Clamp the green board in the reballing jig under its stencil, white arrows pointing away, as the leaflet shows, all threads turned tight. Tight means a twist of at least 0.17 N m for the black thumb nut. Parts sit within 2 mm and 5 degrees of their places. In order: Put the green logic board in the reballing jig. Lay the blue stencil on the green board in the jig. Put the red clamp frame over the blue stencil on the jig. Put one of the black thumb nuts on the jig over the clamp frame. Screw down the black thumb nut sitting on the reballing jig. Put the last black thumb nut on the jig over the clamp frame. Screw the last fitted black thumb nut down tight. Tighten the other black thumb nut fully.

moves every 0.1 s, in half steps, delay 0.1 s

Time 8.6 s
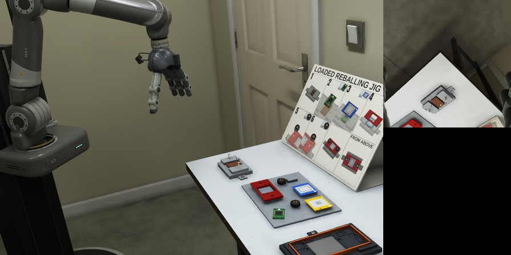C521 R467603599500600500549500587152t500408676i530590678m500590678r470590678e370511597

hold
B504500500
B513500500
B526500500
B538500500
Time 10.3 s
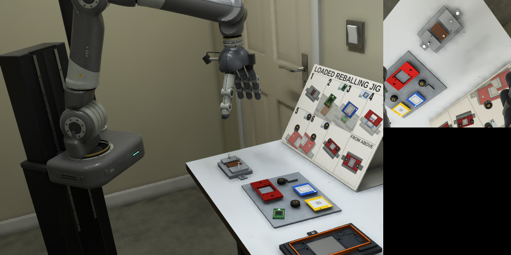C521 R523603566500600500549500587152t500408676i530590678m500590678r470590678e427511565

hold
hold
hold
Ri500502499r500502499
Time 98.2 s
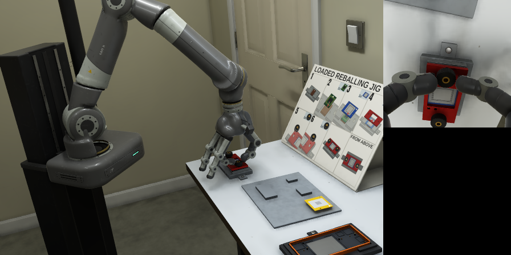C521 R518649555500600500412500453022t500476658i530611668m500521660r470610668e445519581

R502500499500394500500i500509493r500509493
R500500500500396500500
R500498500500396500500i500502498r500503497
R500498500500396500500
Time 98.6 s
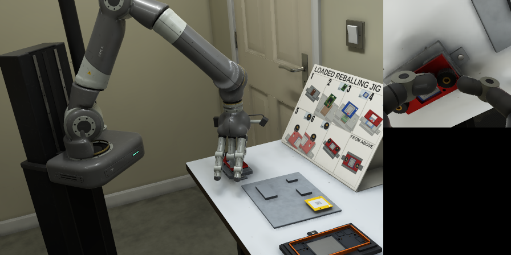C521 R518649555500600500474500404023t500476658i530624658m500522660r470623658e444518575

R502500499500394500500i500501499r500501499
R502500499500394500500i500503497
R500500500501396502500
R500500500501396502500
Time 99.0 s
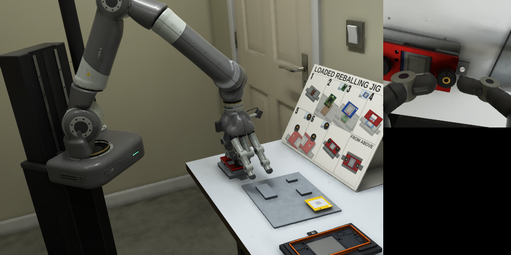C521 R518649555500600499552499415023t500475658i530622659m500522660r470624657e443517570

R500500500500396500500
R500500500500396500500
R499500503500396500500
R500500500500394500500
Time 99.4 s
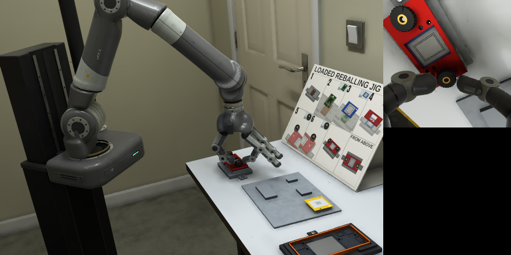C521 R518649555500600500598500479023t500475658i530622659m500522660r470624657e443517565

R500500500500394500500
R498500501501396502500e500500487
R498500501501396502500
R501500502500394500500
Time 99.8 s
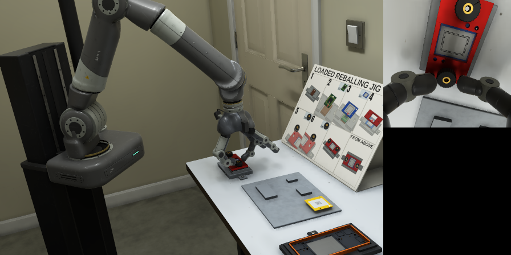C521 R518649555500600500583500556023t500475658i530622659m500522660r470624657e442517562

R500500500500394500500
R498500501500396500500
R499500498500396500500
R499500498500394500500
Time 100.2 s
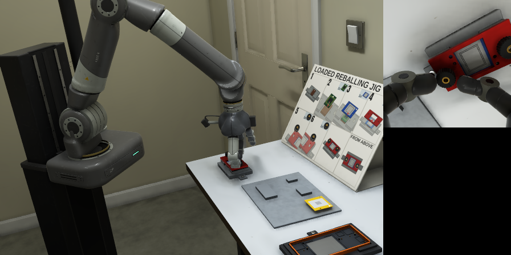C521 R518649555500600500516500599023t500475658i530622659m500522660r470624657e442517557

R500500500500394500500
R498500501500396500500
R497500499500398500500
R499500498500412500500
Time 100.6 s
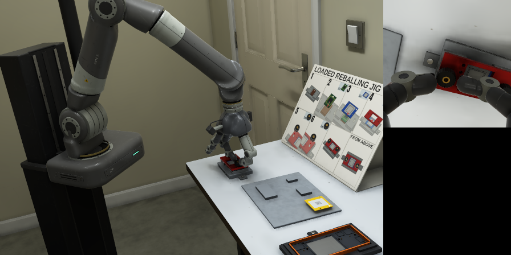C521 R518649555500600500440500580023t500475658i530622659m500522660r470624657e441517553

R500500500500434500500
R500500500500462500500
hold
hold
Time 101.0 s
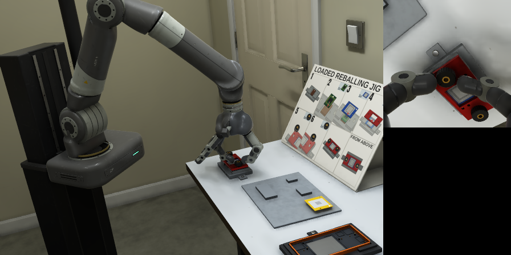C521 R518649555500600500408500539023t500475658i530622659m500522660r470624657e441518549

Rt500503500i500502498m500498500
Rt500505500m500495500
Rt500505500
Rt500499500i500503497m500495500
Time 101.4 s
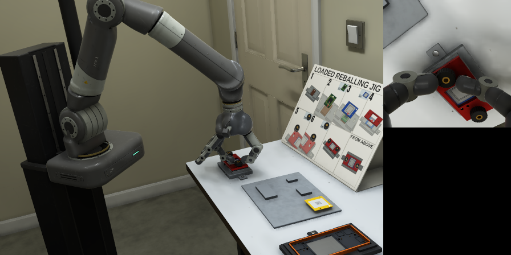C521 R518649555500600500408500539018t500478658i530621660m500519660r470624657e441518549

Rt500500499m500499499
Rt500502498i500501499m500497498r500496504
Ri500498501r500493506
Ri500497502m500497499r500493506
Ri500498502r500494505
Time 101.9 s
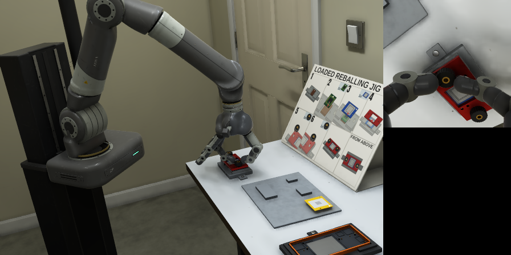C521 R518649555500600500408500539018t500477658i530619662m500518660r470622660e441518549

R500500500500518500500i500501500r500494505
R500500500500544500500
R501500502500572500500i500501499r500498502e503498523
R501500502500592500500i500498501r500500499
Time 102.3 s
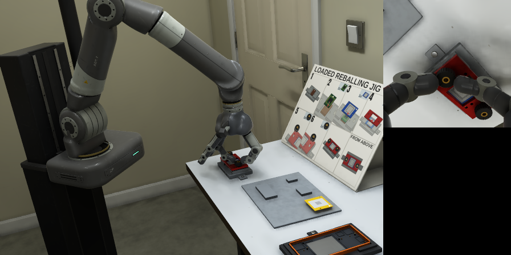C521 R518649555500600500415500553017t500477658i530615665m500518660r470615665e441518550

R501500502500602500500i500496503
R500500500500606500500i500496503
R500500500500606500500t500503499i500496503
R500500500500604500500i500498501
